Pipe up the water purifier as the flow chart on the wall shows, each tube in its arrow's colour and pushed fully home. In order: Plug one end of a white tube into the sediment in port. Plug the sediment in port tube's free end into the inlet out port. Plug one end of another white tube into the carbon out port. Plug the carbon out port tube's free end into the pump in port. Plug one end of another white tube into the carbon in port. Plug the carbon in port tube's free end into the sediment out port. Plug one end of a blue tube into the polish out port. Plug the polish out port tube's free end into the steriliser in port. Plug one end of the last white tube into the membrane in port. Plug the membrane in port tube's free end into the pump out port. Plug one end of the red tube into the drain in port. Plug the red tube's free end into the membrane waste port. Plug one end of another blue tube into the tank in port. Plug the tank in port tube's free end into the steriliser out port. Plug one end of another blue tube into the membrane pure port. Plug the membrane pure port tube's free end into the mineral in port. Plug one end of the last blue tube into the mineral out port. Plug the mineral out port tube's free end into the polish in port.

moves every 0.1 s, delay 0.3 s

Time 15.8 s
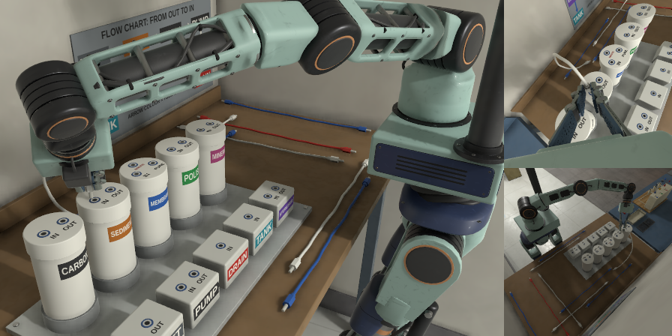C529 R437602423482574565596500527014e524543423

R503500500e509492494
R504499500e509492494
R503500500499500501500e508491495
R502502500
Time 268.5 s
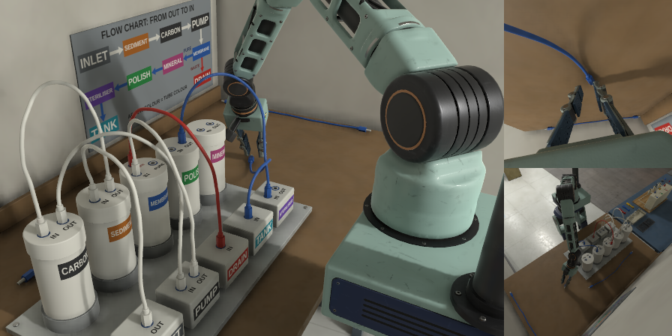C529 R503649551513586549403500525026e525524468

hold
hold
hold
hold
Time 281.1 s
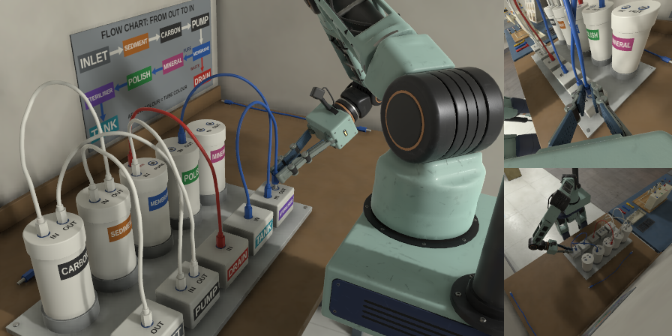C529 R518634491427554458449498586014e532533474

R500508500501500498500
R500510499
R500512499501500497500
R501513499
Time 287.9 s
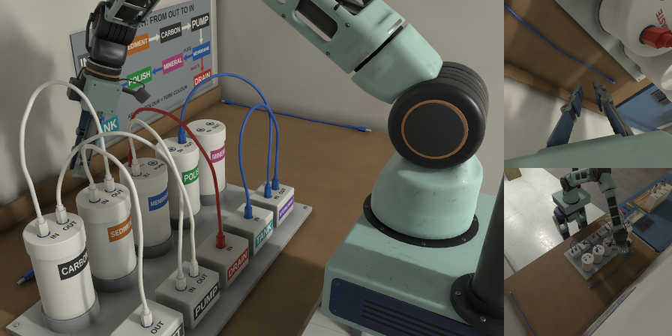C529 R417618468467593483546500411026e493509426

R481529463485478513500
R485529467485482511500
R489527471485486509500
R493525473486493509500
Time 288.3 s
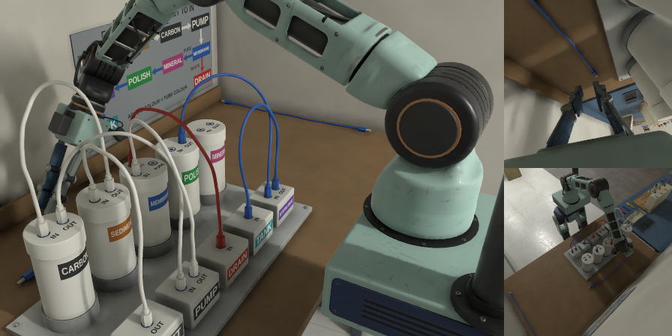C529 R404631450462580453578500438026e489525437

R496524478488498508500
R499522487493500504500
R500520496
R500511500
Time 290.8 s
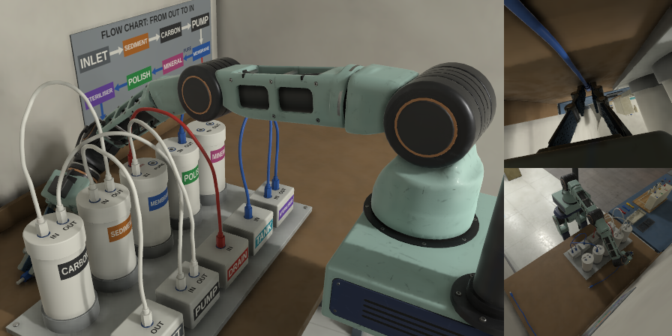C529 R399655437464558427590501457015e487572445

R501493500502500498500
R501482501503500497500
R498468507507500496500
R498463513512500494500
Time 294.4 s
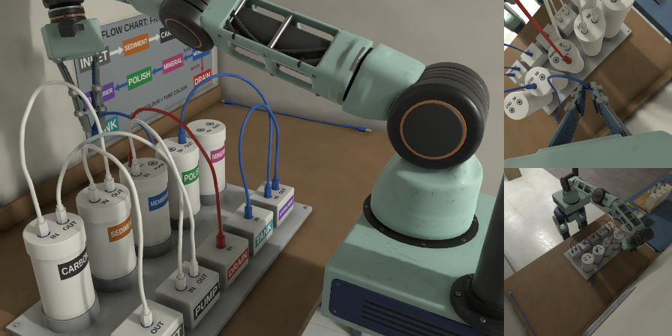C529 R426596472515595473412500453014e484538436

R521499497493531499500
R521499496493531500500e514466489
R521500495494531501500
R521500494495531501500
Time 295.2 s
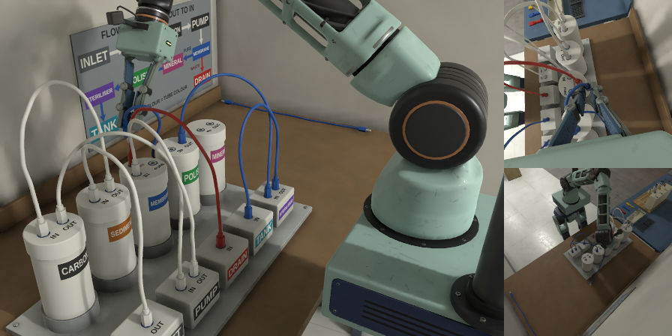C529 R444595471479586453408500540014e493509426

R514500489498533502500
R513499488499533502500
R511499488500533501500
R508498488500531500500
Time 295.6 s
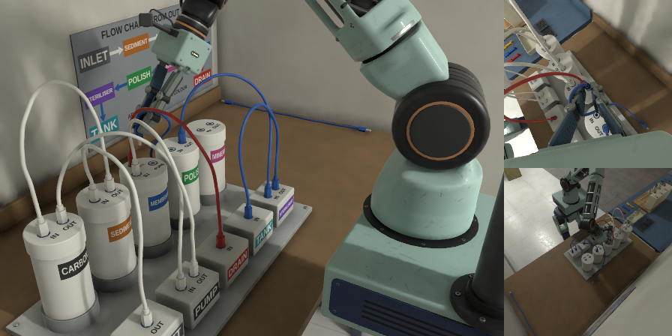C529 R452595467451581467443499582014e502495416

R505499490500528498500
R504499493500525497500e525485473
R502499496501521497500
R500500497501517498500
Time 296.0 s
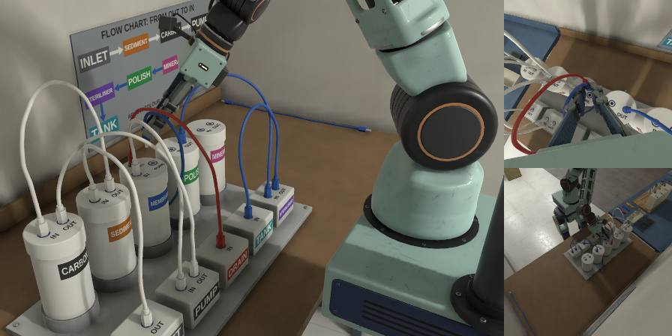C529 R457595462439579493489500599014e515482402

R500507499500510499500
R500514500
R499512501
R500506500
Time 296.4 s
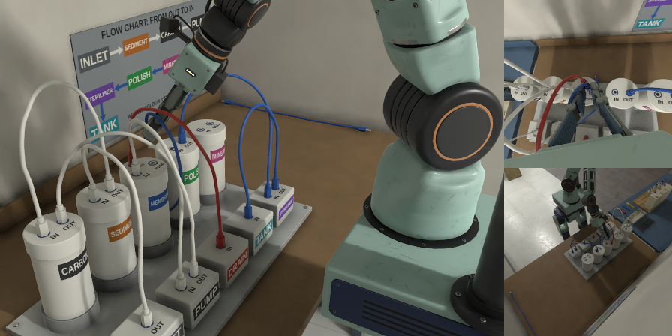C529 R458594459442581512519500598014e525477393

hold
hold
hold
hold
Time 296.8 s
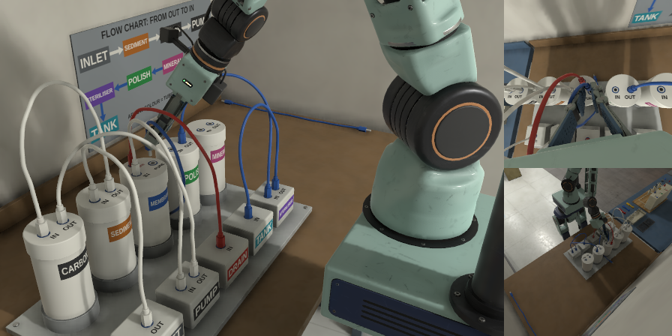C529 R458599459443581515525500597014e521479393

hold
R499499501
R498495503500498499500
R496490508499495498500
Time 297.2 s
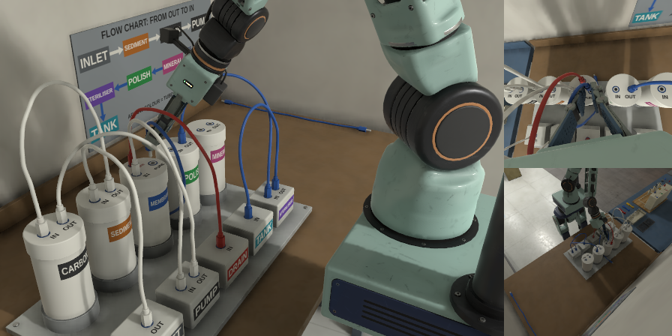C529 R458599459443581514524500597014e521479393

R492487515499491496500
R490485523499489494500
R488479532499487492500
R488472540499487490500
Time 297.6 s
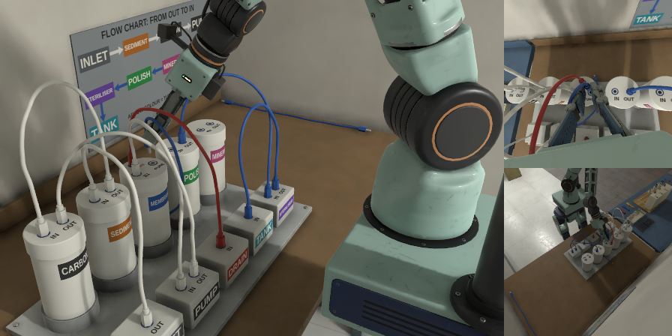C529 R457596460444582512521500598014e521479394

R487469543499490489500
R485465543500494489500
R481462540501498490500
R478462536501503492500
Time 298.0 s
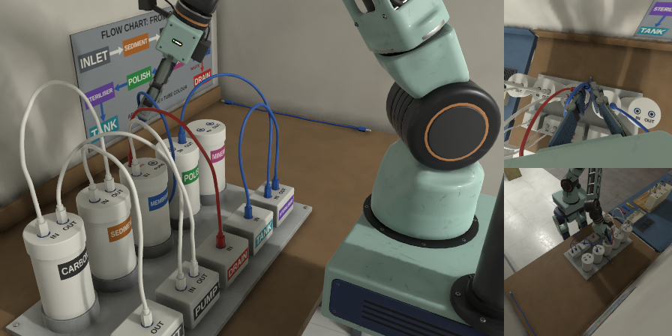C529 R452587473453588501503500600014e510485399

R480462539500508497500
R486463546500511502500
R500469553501513507500
R513478556502514511500
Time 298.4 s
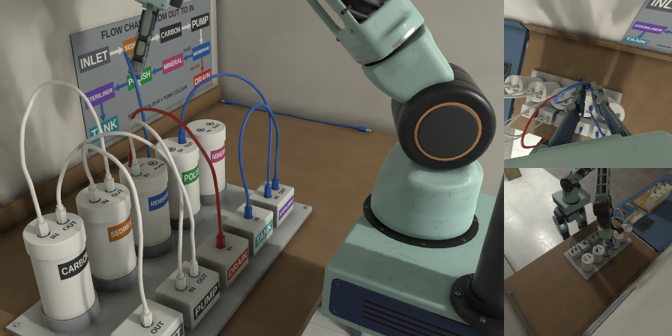C529 R446573489467594499498500600014e499496410

R524486557503515514500
R529497551504514514500
R526514524504511512500
R519530494503508509500
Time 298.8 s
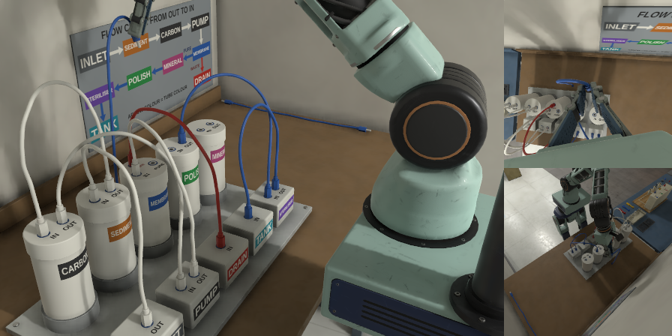C529 R444559509465594505514500599014e500501426

R510537467502503505500
R503538453501497500500
R497534445500489497500
R493529441499484496500
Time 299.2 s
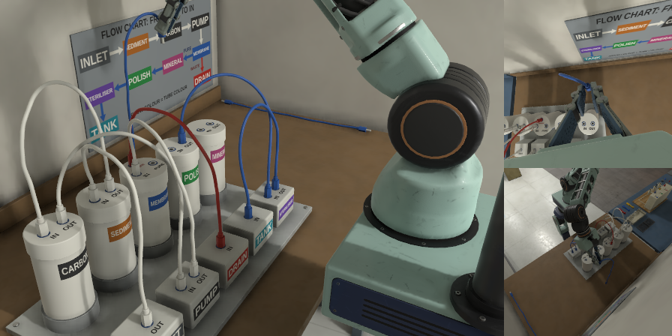C529 R456564523449584517533501594014e505497425

R492523440498482496500
R494519439498483497500
R499520439499489499500
R504520441500497501500e520483471
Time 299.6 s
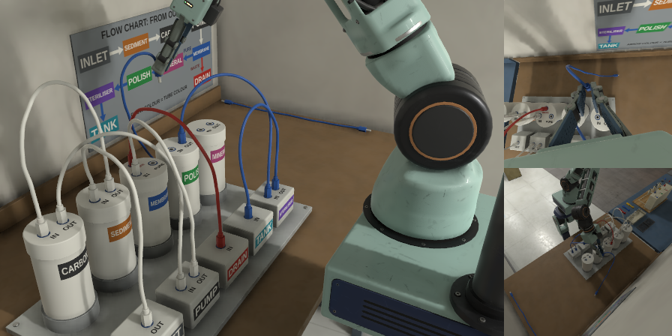C529 R455579501448585512521499598014e507490412

R508518450500505504500e526482473
R509516458500511506500e531482479
R508513468500513506500e530484486
R507511476501512504500
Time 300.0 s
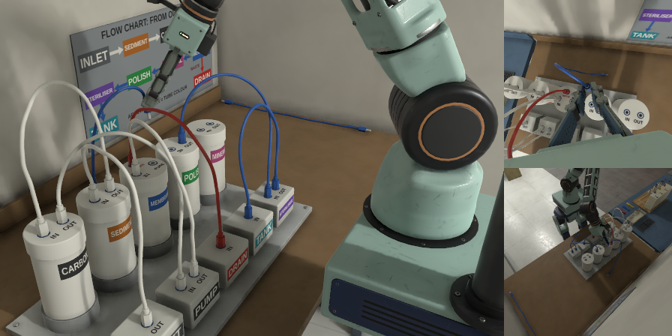C529 R454588475448586503506500600014e513483401

R504513488500507502500
R501515496
R500512501
R500506500500500500500
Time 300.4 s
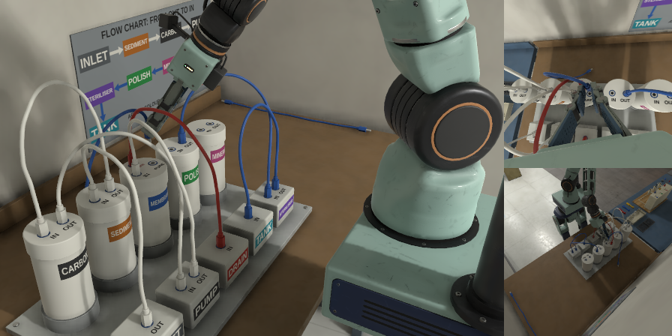C529 R458593461443581512521500598014e526477394

hold
hold
hold
R500501501
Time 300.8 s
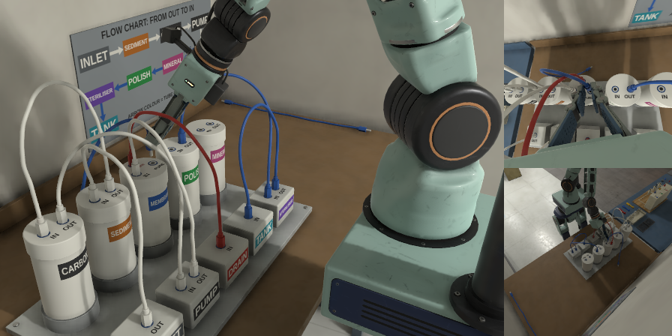C529 R458599459443581514525500597014e522478395

R500502501499500501500
R500504500
R501505500499500501500
R501505500499500501500
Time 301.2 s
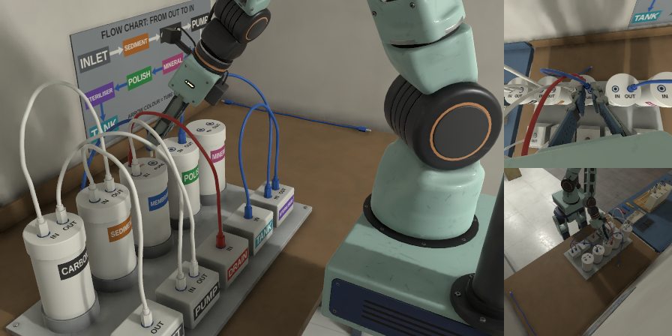C529 R458599459443581514525500597014e522478395

R500504501498500501500
R500505500
R500505500
R500505500
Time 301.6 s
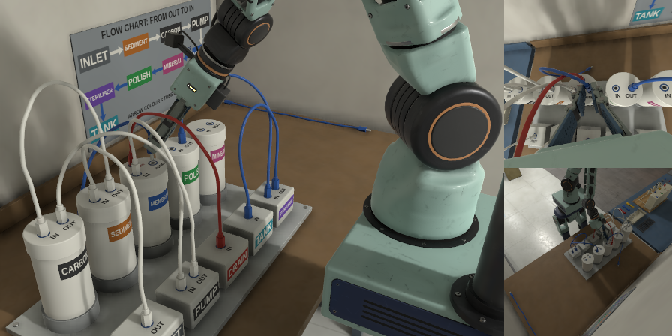C529 R459601459442580513525502597014e520479396

R500505500
R500506500
R500508500
R500507499
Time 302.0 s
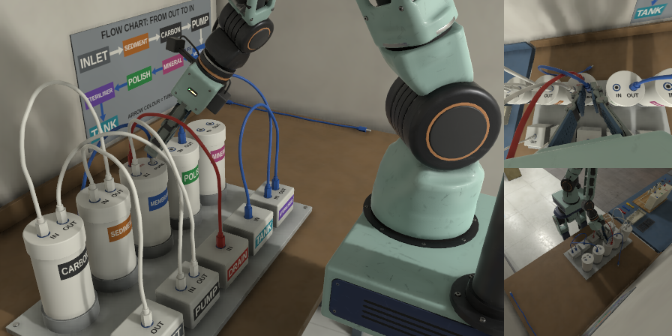C529 R459603459441580512525504597014e517481397

R499508499
R499510499
R499510499499500498500
R500511499
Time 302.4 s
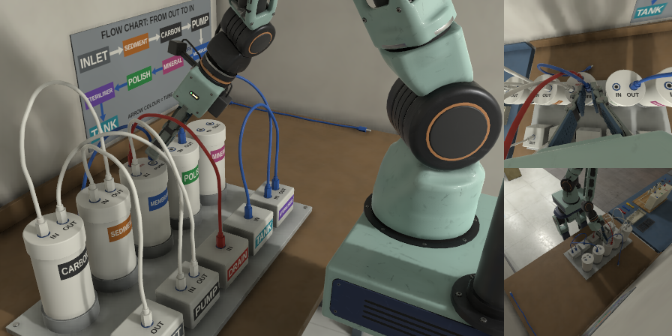C529 R459604460440579512525504597014e515482397

R500513499499499497500
R500514499499499496500
R500516499
R500518498
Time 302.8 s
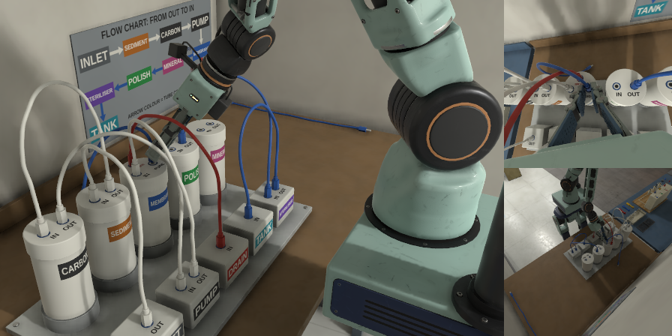C529 R459605460440579512525504597014e514482397

R501518498499500495500
R501518498e485510498
R501521498498500494500
R498502501500500500500
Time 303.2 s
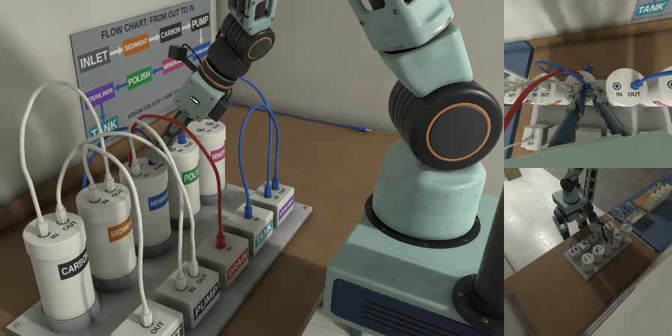C529 R459606460440579512525504597014e513483398

hold
hold
hold
hold
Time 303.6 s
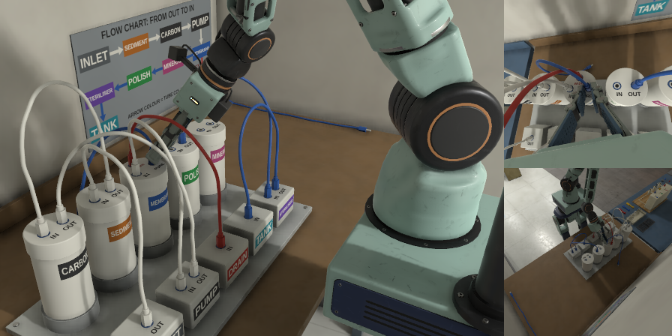C529 R459606460440579512525504597014e513483397

hold
R499500501
R500498500
hold
hold
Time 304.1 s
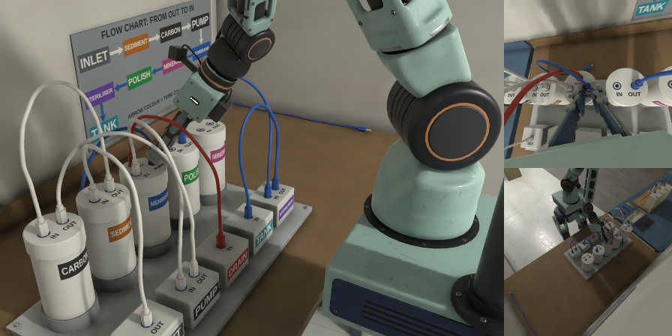C529 R459606460440579512525504597014e513483397

R500500500
hold
hold
hold
R500500500500500500512
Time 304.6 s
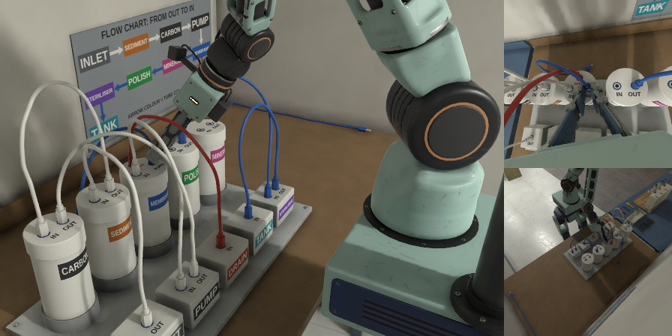C529 R459606460441580512525504597014e513483397

hold
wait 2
R501499500
R505491499
R509481498
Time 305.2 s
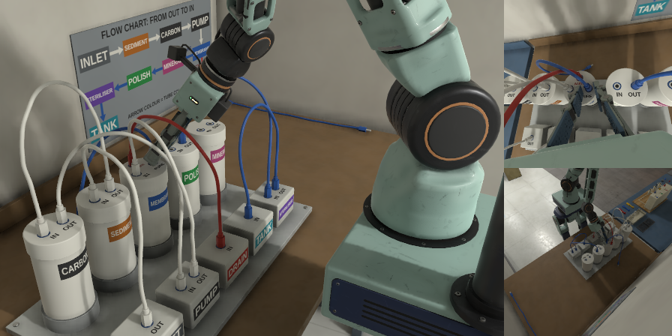C529 R459606460441580512525504597026e513483397

R511480502500493500500
R510484509500485499500
R506488518500478496500
R503489523500474493500
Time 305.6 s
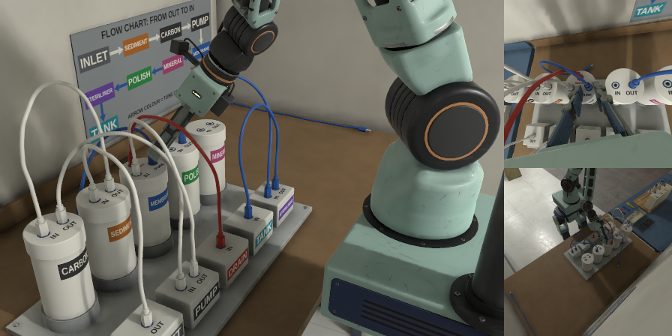C529 R460604459441580512525504597026e519480397

R497492525501471490500e465523522
R490495525502470488500
R482501522504469486500
R475506517506469487500
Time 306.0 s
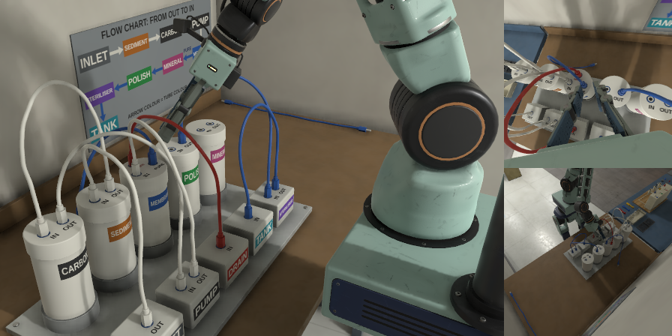C529 R463596464442582498500502600026e517482404

R468511512509469488500
R464516509511469489500
R461523504512469490500
R459529500513470491500
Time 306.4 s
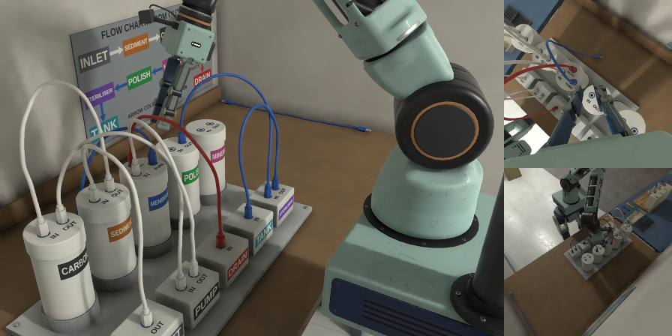C529 R458595474465591480457503590026e500495413

R458535495514470493500
R460539491514471495500
R463544488514472497500
R467548486515473498500
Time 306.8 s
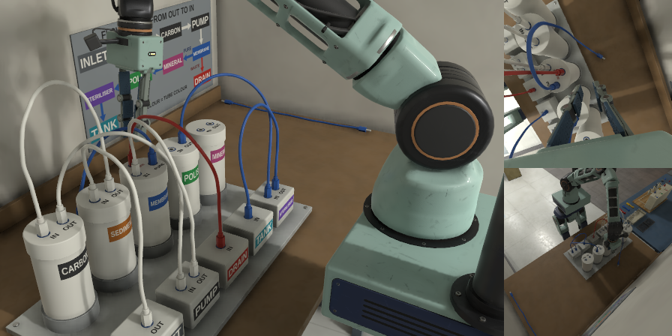C529 R440605477493599486417502556026e487511414

R473549484514475499500
R480546485513479500500
R487542488512485501500
R492538490511491502500
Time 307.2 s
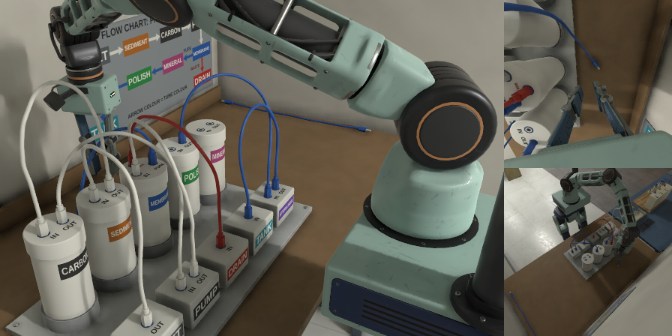C529 R425624473502600506402501518026e477525406

R496530494507496502500
R499523498
R500514501
R501506500500500500500
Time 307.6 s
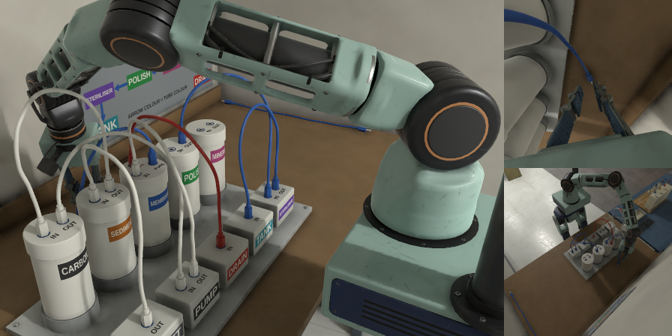C529 R418642467499597524400501494026e473535394

R500501500
R500500500
hold
hold
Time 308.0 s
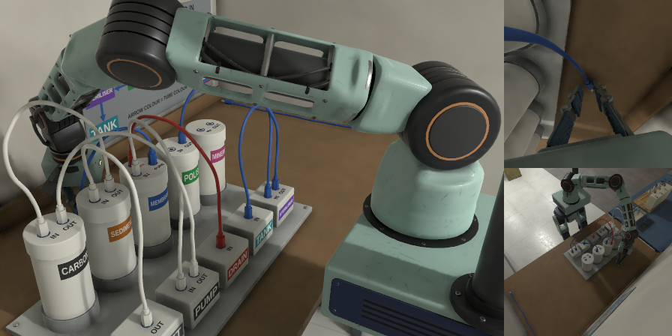C529 R418649466499597526400500493026e472539393

R499501499499497500496
R499502499498494500500
R499502500498493500500
R498503500498493500500
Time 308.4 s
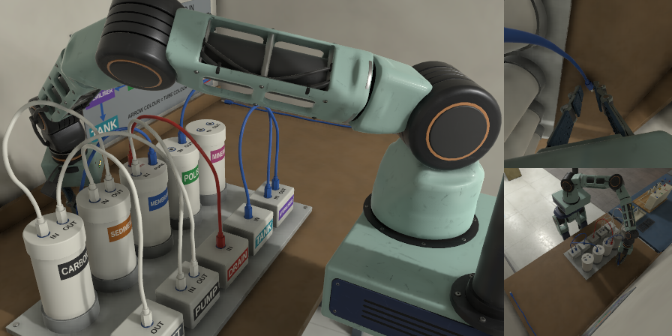C529 R418649466498597526400500493026e472539393

R499508499498495500500
R500513500
R500513500
R500509499
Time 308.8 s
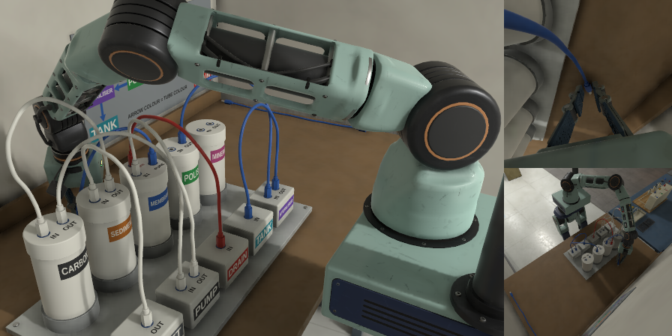C529 R417651466496597523402500483022e472538395

R500504500
hold
hold
R500502500500501500478
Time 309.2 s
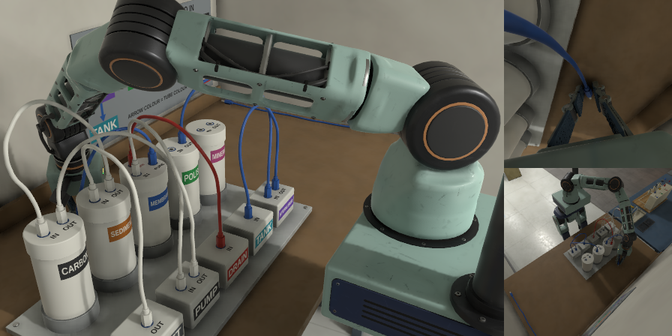C529 R417655466496597523402500482022e471541397

hold
hold
hold
hold
hold
